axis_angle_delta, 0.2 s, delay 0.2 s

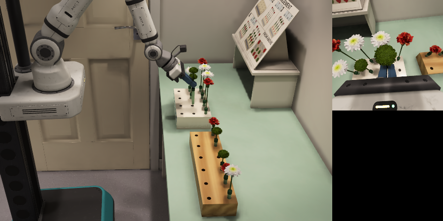R 626 -15 977, 73 -7 -68, -8 -100 1, 3. Base. Camera 346 -1439 1750, 10 84 -53, 99 -11 2

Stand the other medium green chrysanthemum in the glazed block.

position: 0.1 1.4 -0.8; rotation: 0.03 0.14 0.99 0.4; gripper: 0.0
base: 0.0 0.0 0.0
